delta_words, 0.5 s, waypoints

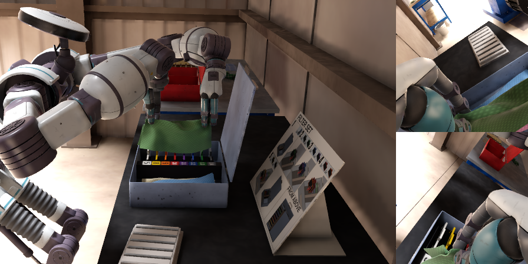R -138 453 1382, 0 100 -1, -4 1 100, 0, tips 22 54 150, 31 71 154, 6 67 152. L 46 455 1386, 0 100 1, -2 -1 100, 0, tips 23 -52 151, 32 -69 154, 6 -64 152. Base. Camera 1535, 1 34 94, 100 -3 0

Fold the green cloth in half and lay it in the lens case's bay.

R right 2 down 16 near 10 tipaway 0t503522490i499481492m500495497 L right 2 down 16 near 11 tipaway 0t502474488i497520491m500505497 B500500500
